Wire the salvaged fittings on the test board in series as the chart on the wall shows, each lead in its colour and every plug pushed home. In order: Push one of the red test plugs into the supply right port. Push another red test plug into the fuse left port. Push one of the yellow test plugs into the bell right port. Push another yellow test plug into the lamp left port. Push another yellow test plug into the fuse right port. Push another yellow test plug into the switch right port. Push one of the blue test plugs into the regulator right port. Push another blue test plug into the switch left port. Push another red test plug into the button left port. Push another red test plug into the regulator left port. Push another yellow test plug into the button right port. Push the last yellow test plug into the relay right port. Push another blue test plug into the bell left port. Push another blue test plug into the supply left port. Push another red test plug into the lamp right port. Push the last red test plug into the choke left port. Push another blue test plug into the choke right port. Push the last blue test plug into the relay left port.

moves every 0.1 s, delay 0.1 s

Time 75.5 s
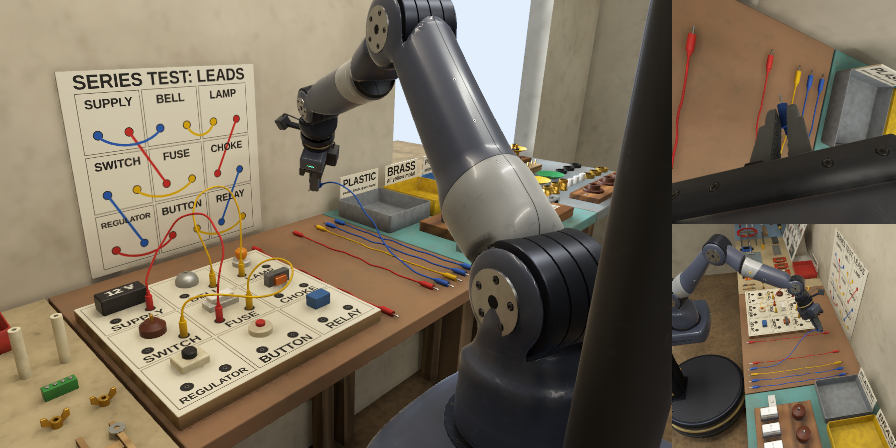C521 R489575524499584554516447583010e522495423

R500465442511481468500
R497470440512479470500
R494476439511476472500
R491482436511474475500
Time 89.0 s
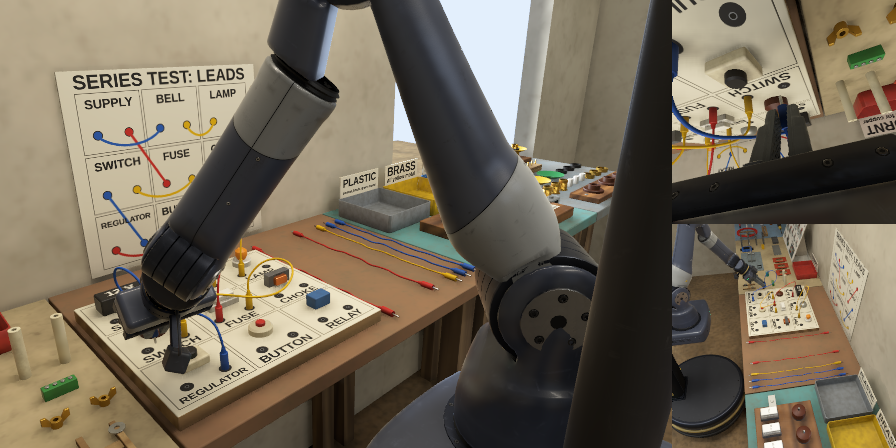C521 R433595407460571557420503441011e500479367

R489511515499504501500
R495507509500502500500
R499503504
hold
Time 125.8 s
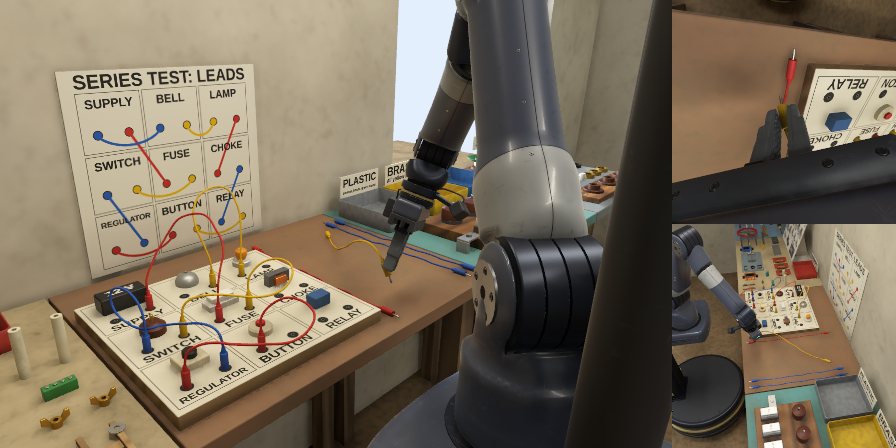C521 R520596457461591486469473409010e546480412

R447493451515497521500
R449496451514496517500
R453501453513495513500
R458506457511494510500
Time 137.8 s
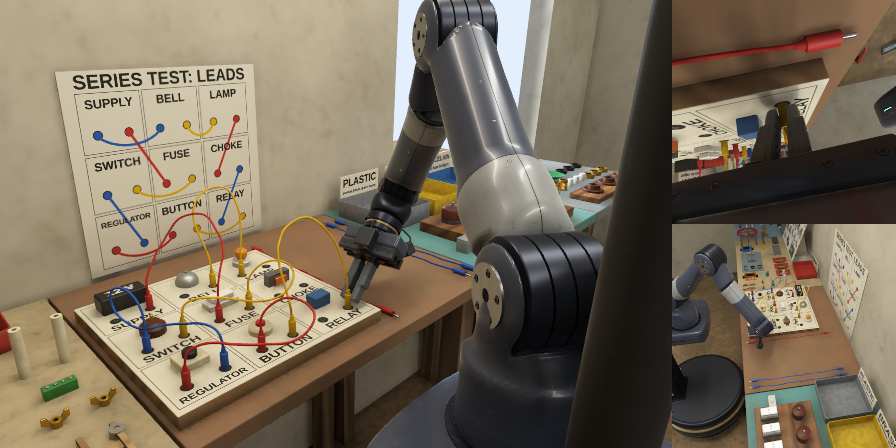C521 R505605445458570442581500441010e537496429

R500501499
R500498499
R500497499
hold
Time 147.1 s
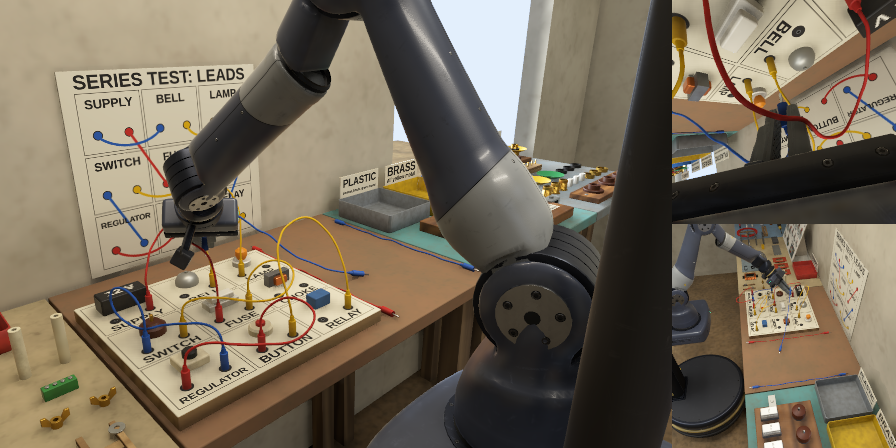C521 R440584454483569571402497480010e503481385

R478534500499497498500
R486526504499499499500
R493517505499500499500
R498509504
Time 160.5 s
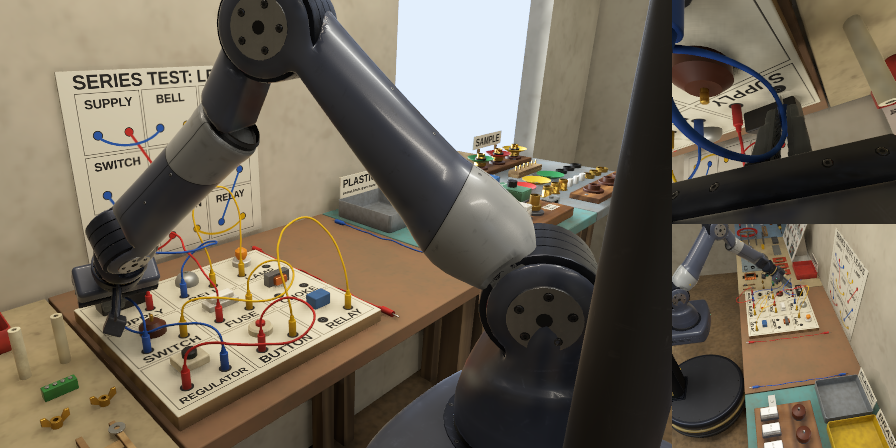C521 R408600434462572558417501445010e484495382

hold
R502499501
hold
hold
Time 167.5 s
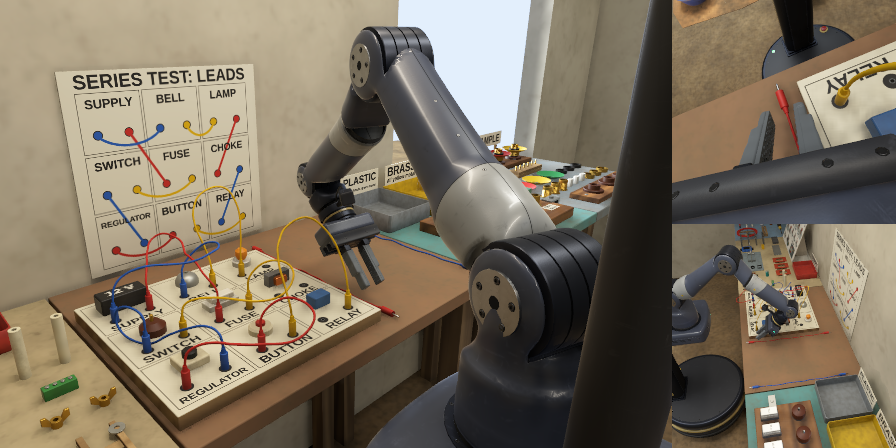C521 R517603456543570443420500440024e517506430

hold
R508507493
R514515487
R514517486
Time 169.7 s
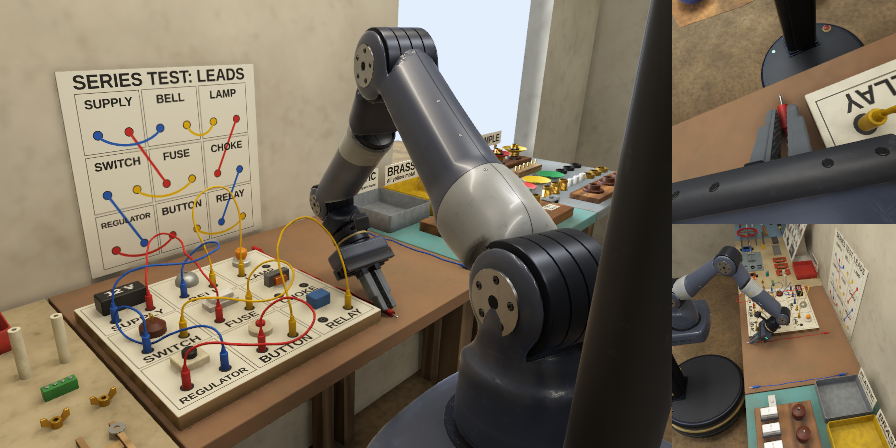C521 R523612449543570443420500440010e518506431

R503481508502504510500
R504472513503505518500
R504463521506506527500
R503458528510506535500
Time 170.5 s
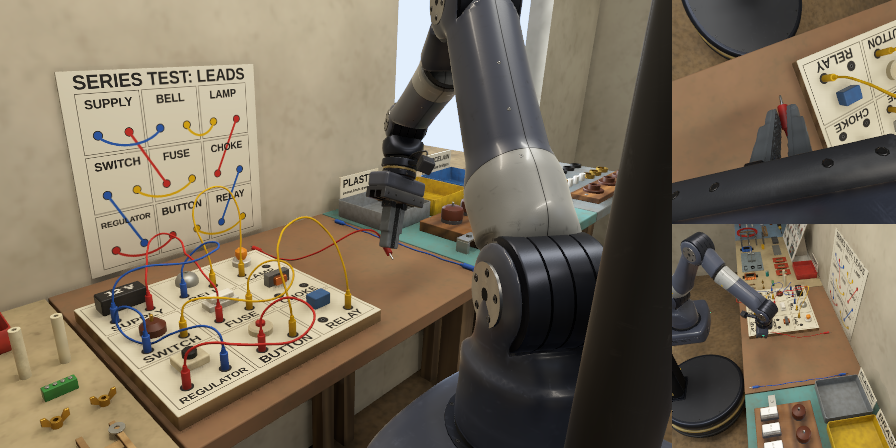C521 R523586466478591464430460441010e542485418

R461475531534494530500
R452484527534494524500
R445497521532494517500
R442510516528495510500
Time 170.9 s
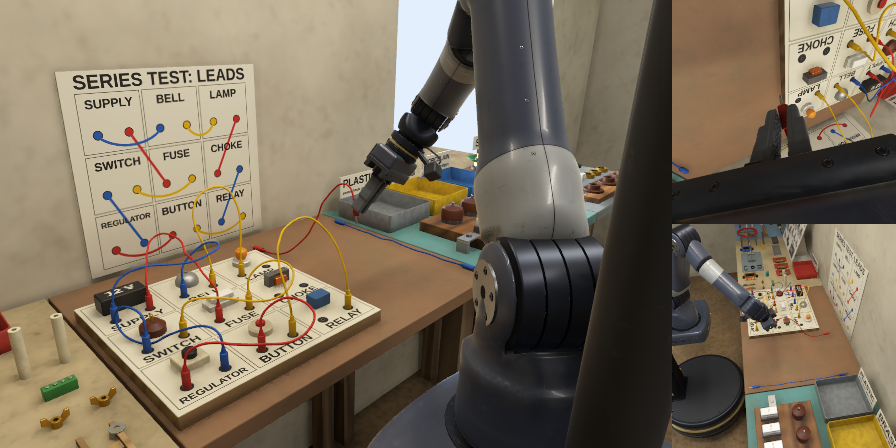C521 R507575480440580504454469417010e546478409

R441523511521495504500
R444532505514495500500
R449538502509494499500
R454539501505494498500
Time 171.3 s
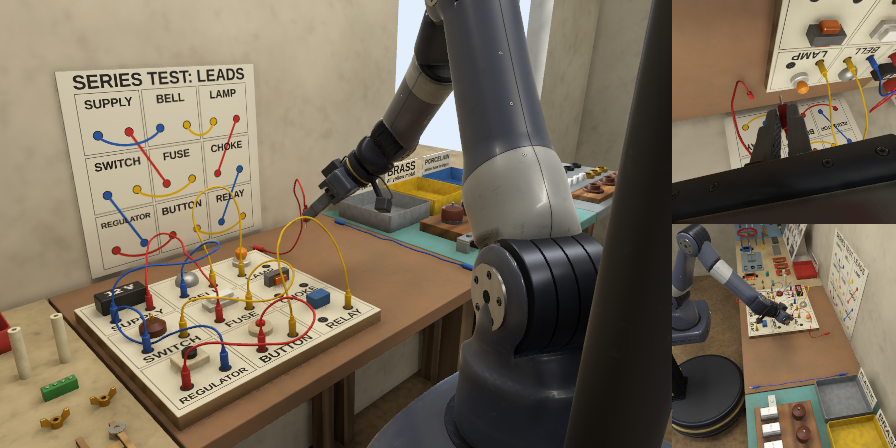C521 R483583486433570523463495407010e536482413

R463535500502495498500
R473529499500496499500
R484519498499497500500
R491511498499498500500
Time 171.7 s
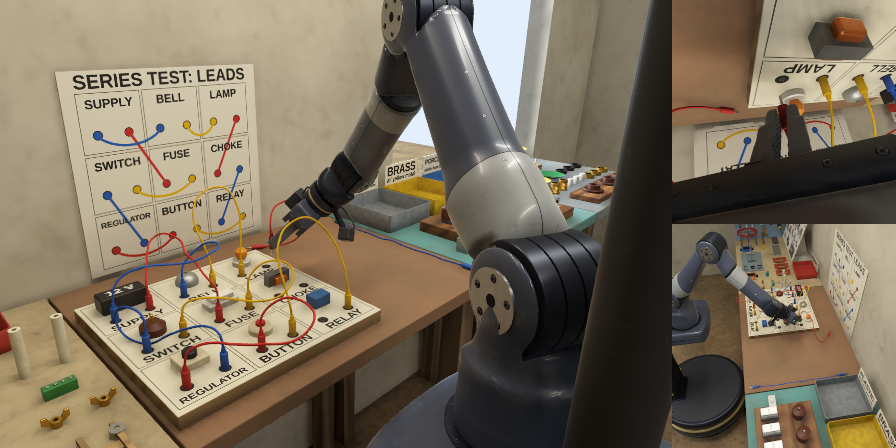C521 R467597488433571522470500405010e526492422

R497504499
hold
hold
hold
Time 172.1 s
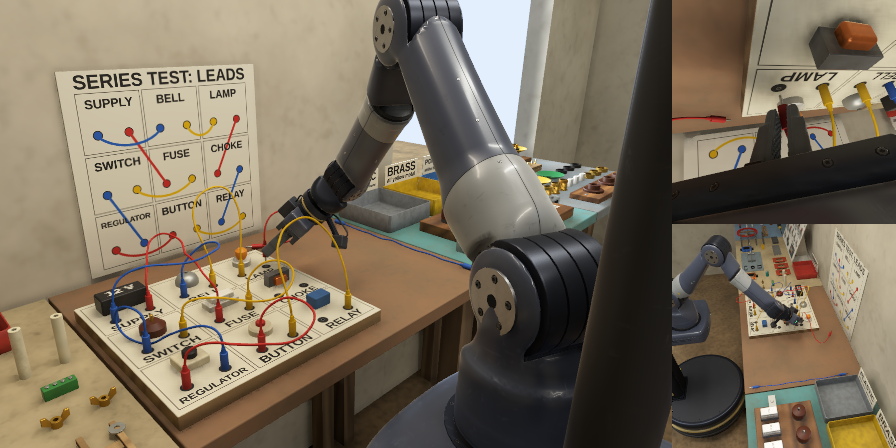C521 R465600488432571520471500404010e524495424

hold
hold
R500502499
R500505499
R500506500
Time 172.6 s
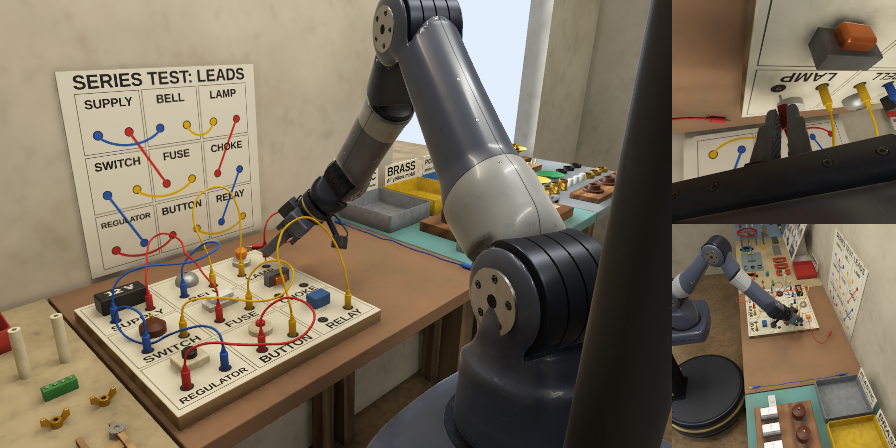C521 R465601488432571520471499404010e524495424

R501505500
R501504499
R501505499
R500508499
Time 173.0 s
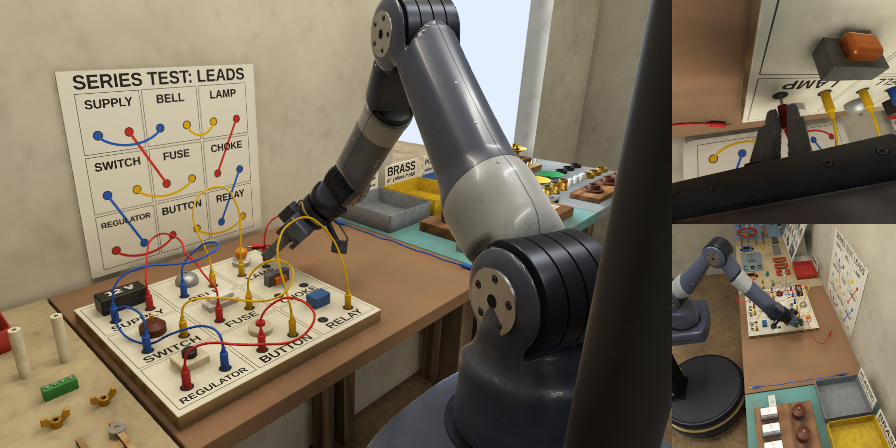C521 R465603488432571520471499404010e523496425

R500509499
R500509499
R500510499
hold
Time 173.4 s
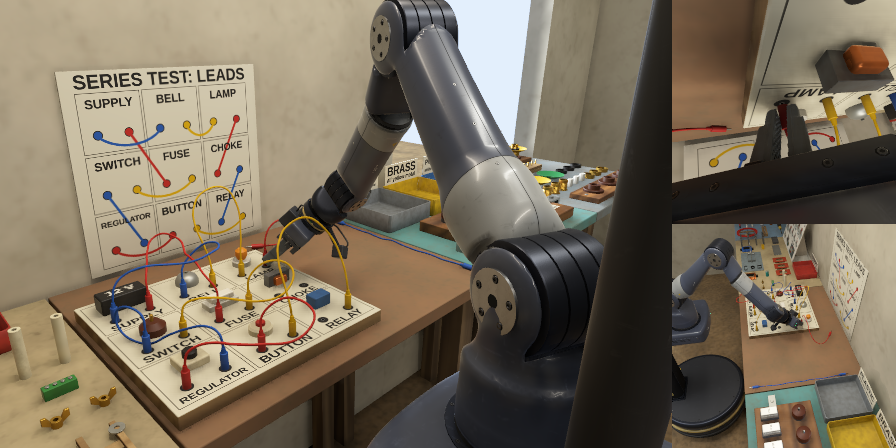C521 R465605488432570520471500404010e523498426

hold
R500502499
R500499499
R500498499
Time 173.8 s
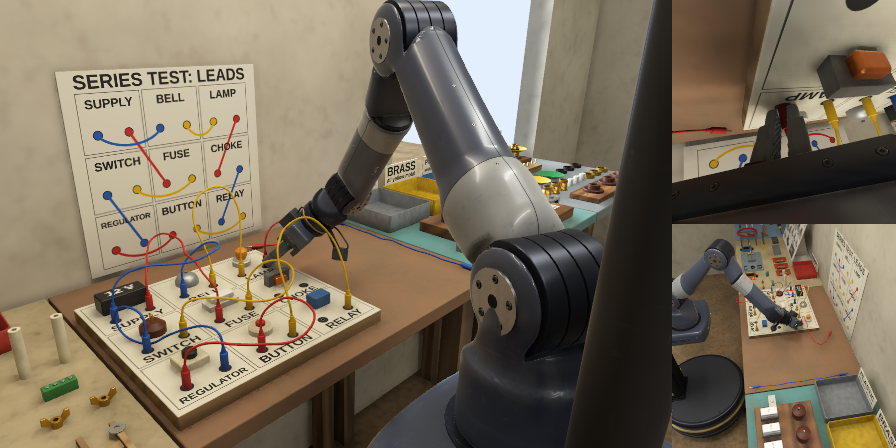C521 R465606488432570520471500404010e523498427

hold
hold
R500500499
R500501499500500501514
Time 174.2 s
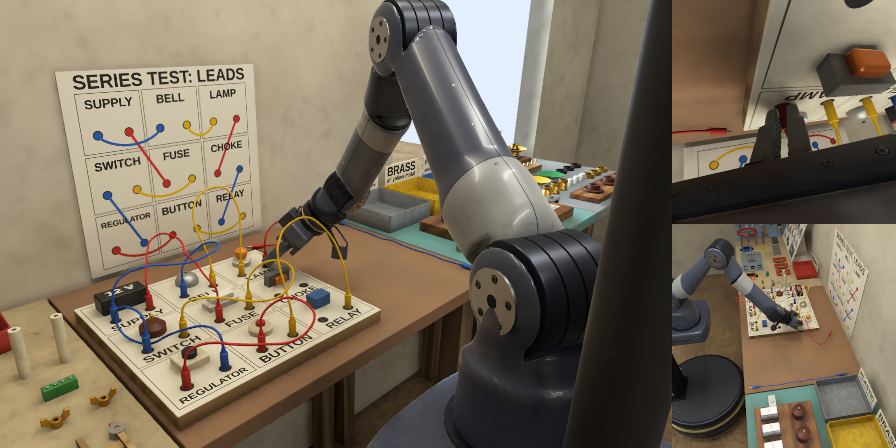C521 R465606488432571520471500404010e523498426

R500502500
hold
hold
R502498499
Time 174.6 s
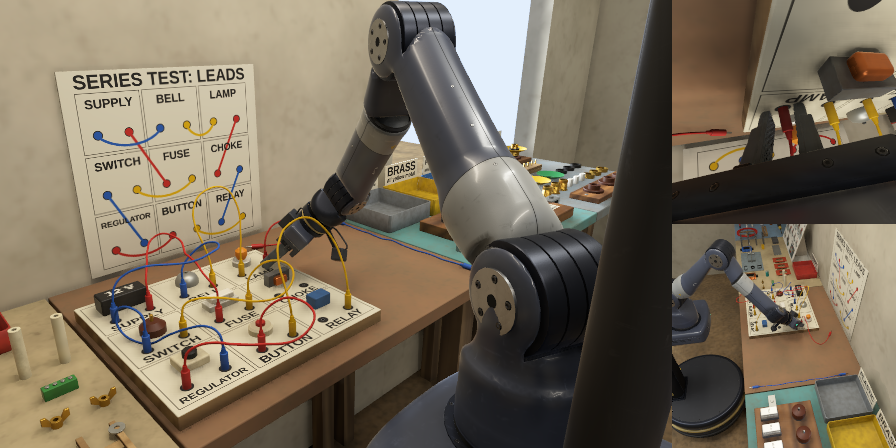C521 R464607488432571520471499404024e523498427

R504493498
R508487497
R517480496
R526473494
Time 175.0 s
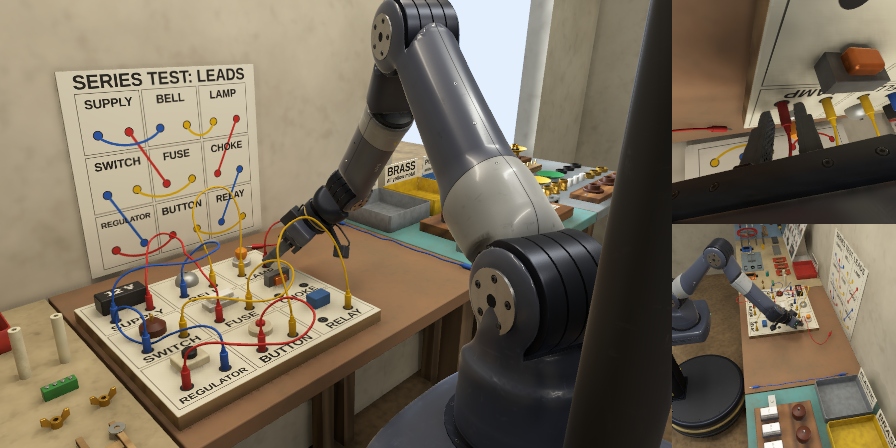C521 R466604487432570520471499404024e524496426

R534464491499500500500
R539460490498502500500
R537461493493507502500
R530465497488513504500
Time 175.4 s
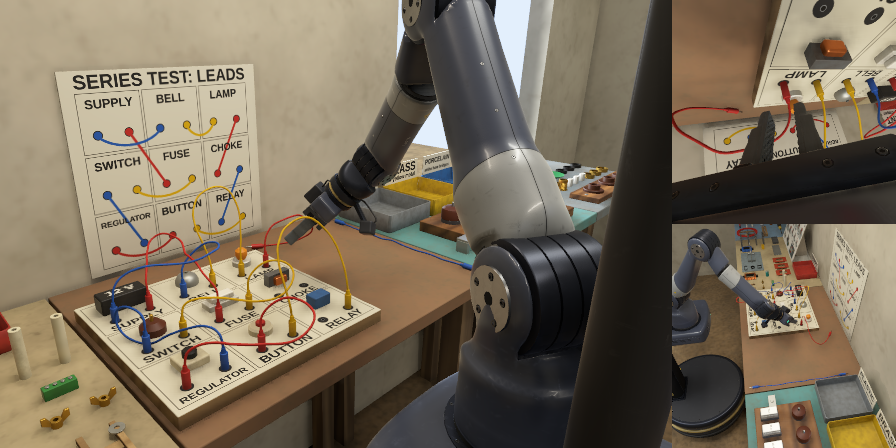C521 R480590484432571520470498405024e534485417

R520472505481520506500
R511478512475526507500
R504483519472529509500
R500485523470531510500
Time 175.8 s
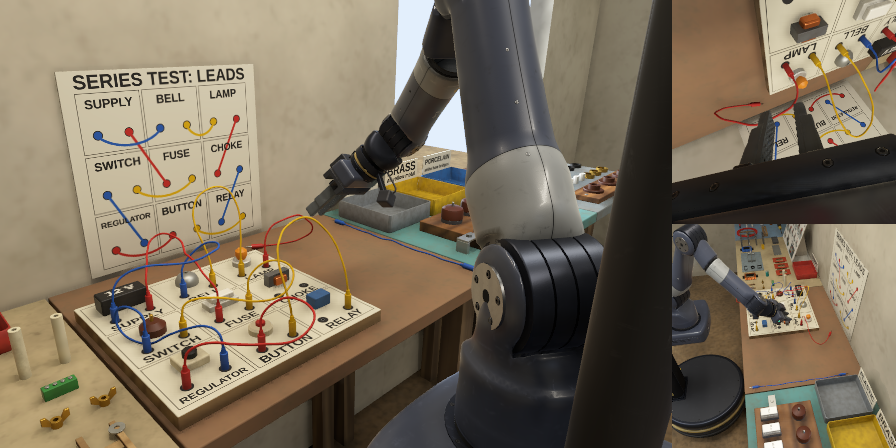C521 R489577485432570521446471421024e540480410

R498488525469532510500
R496490526469531510500
R495491527468530511500
R494493528468530510500
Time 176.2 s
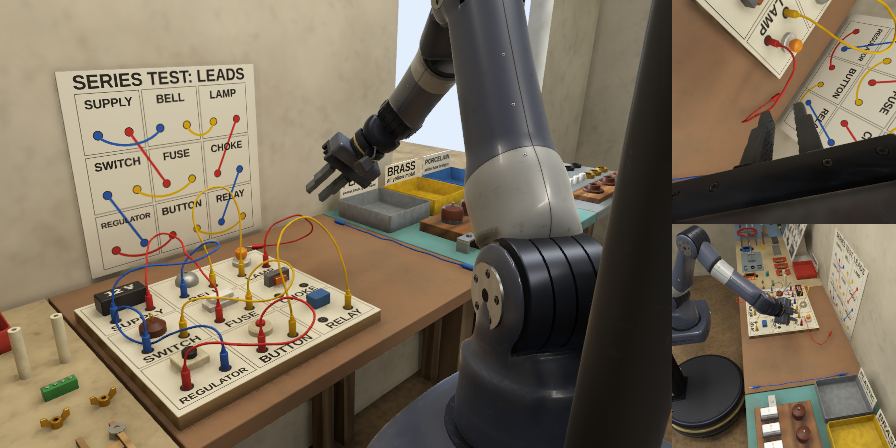C521 R489572496431569522427436475024e540483415

R492496527468530509500
R490498526467529510500
R491500526467528509500
R490502526466529508500
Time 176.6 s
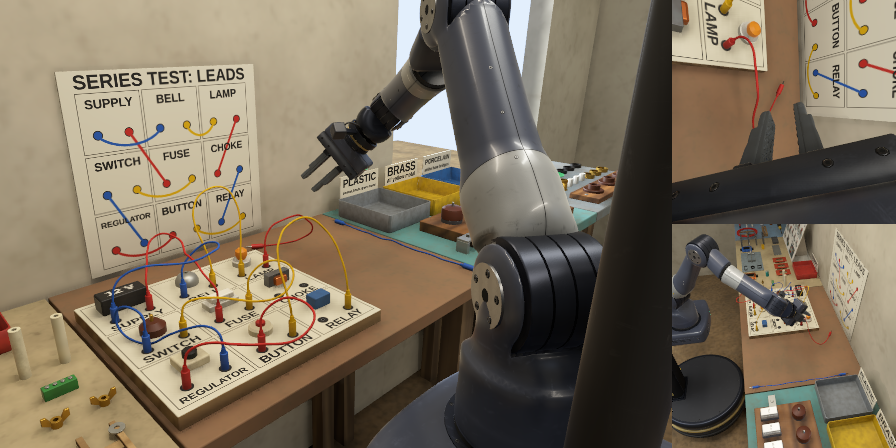C521 R485570509430569519441429539024e538490423

R489505524466528507500
R489509522466527506500
R489514520467527505500
R488519516469525503500
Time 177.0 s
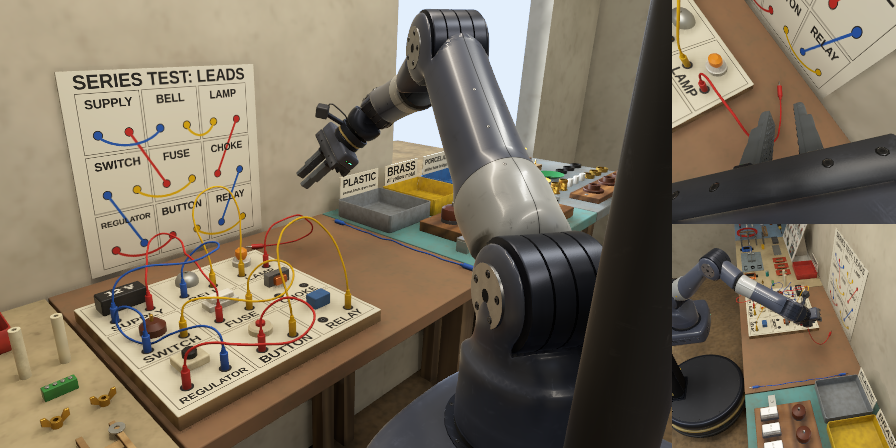C521 R481573520429570513475459588024e535502434

R488527511475520502500
R487535507481515502500
R488538503489509501500
R490536501495504500500
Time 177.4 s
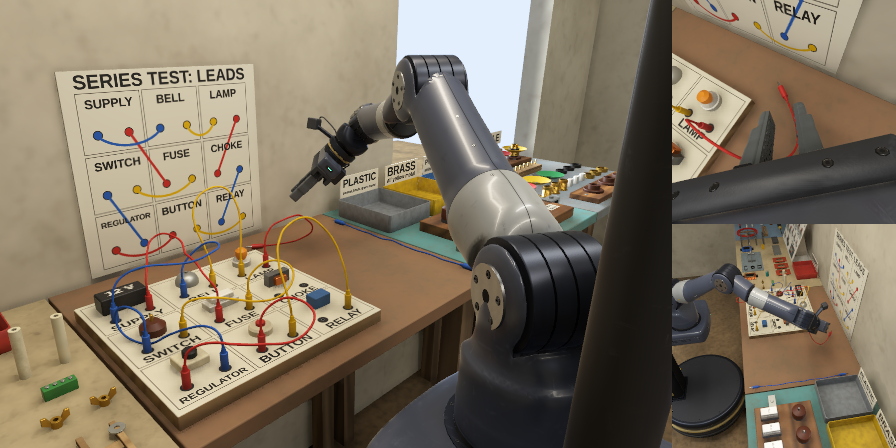C521 R475585526430571507506496600024e532517442

R494526500
R496516499
R498506499
hold
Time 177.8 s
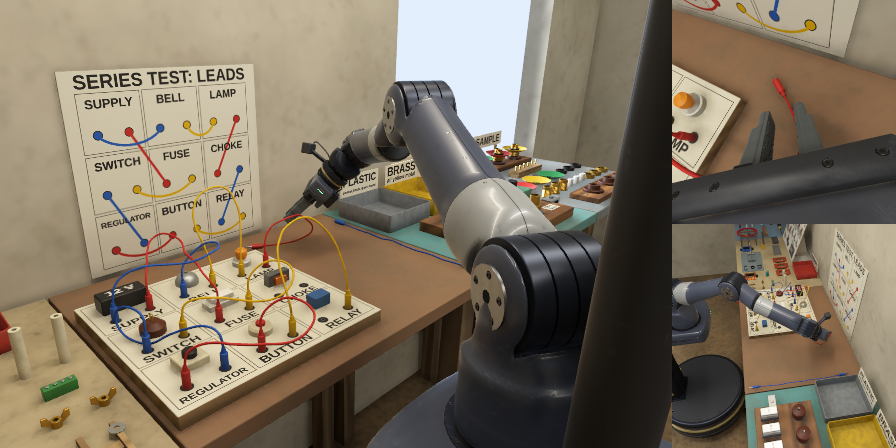C521 R472597526430571506510500600024e530525445

hold
R496502499500500500504
R490507499500499500500
R482513499500498500500
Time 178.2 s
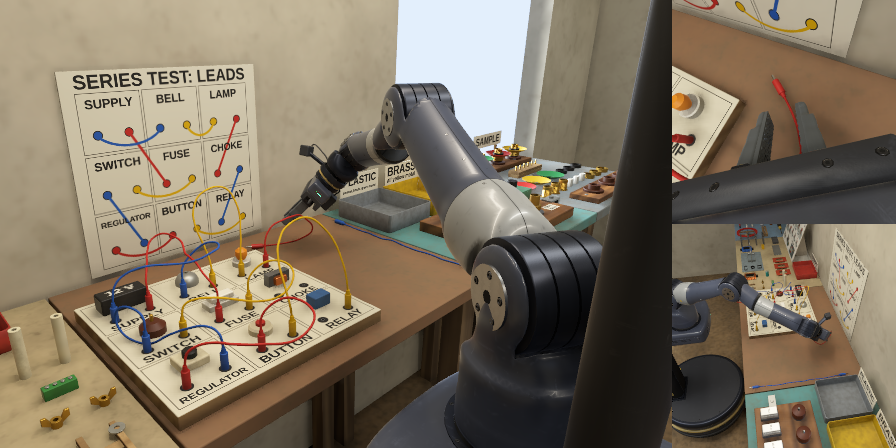C521 R471598526430571506509500600028e529525445

R477516500500498500500
R473520499500498500500
R473522498500498500500
R479519498501498500500
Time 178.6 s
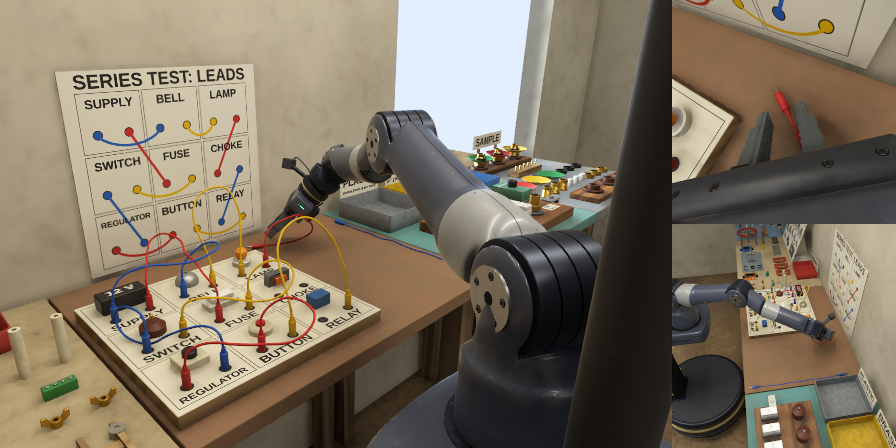C521 R460607526430571504506501600028e524536447

R486514499
R492509499
R496504499500500501500
R499501499
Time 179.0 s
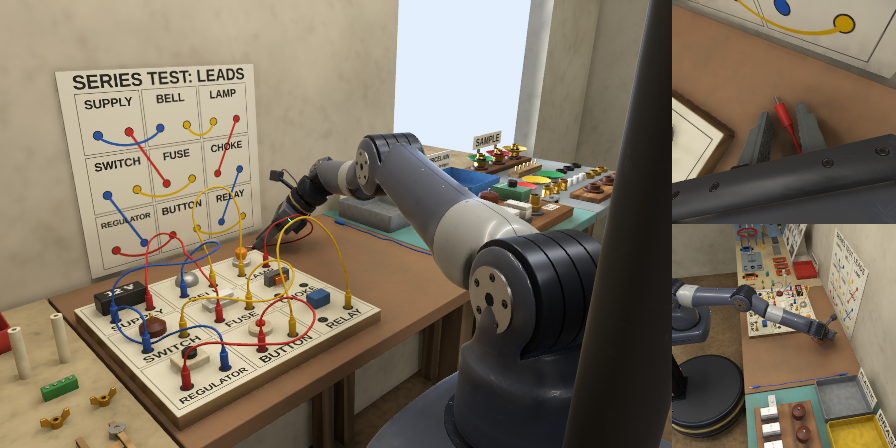C521 R454613526430571503505500600028e520545447

hold
hold
R500499500500500500472
hold
R501499499
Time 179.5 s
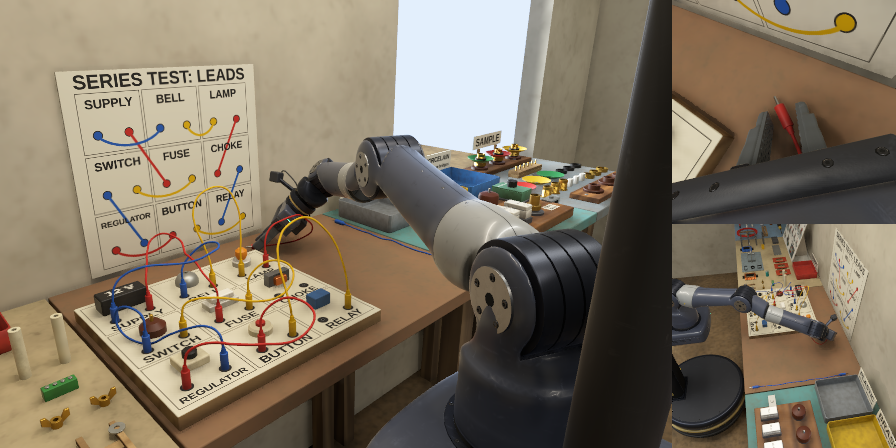C521 R454613526430571503504500600025e520546447

hold
hold
hold
hold
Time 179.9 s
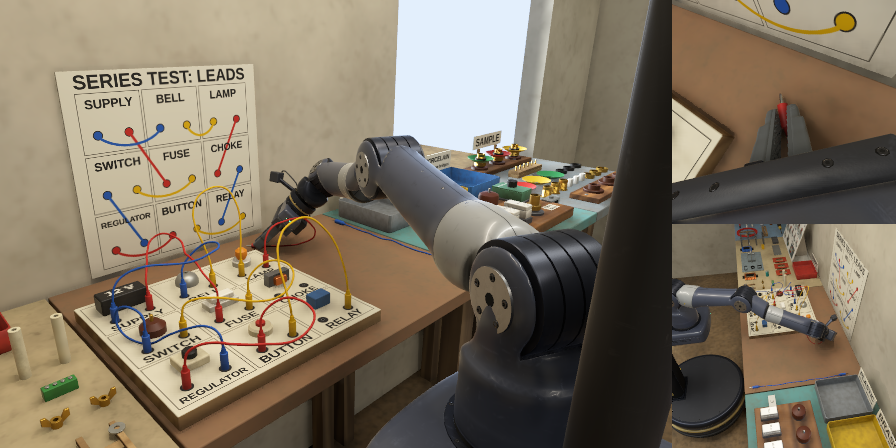C521 R454613526430571503504500600010e520546447

hold
hold
R500494498
R501487495
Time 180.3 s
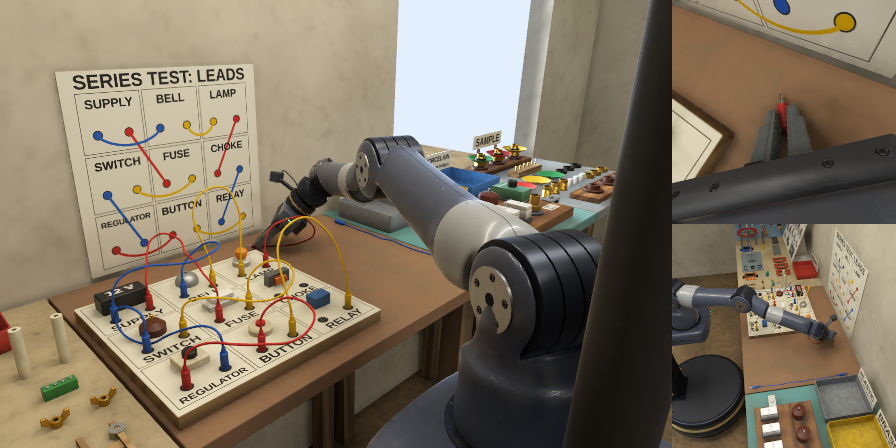C521 R454613526430571503504500600010e520546447

R503474492
R505462489501498500500
R508450486504493500500
R512443483509487500500
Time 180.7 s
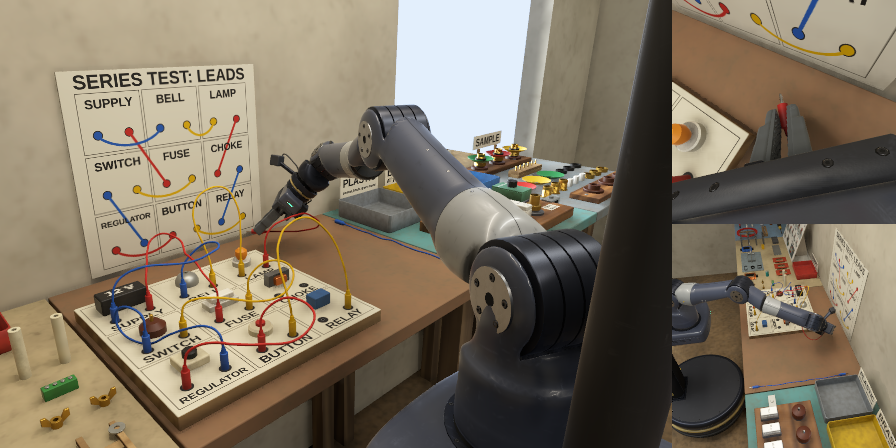C521 R455600523429571503502499600010e521533445

R514442481516479501500
R515447479521471502500
R516455480525466504500
R517463480528463505500
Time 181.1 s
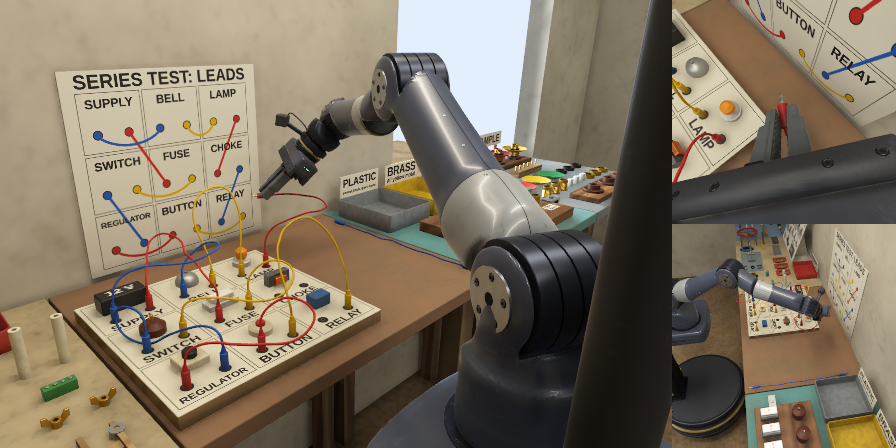C521 R461576515428570496469473591010e525514439

R517471479530461506500
R516479479530462507500
R516485479531463508500
R516491478531464509500
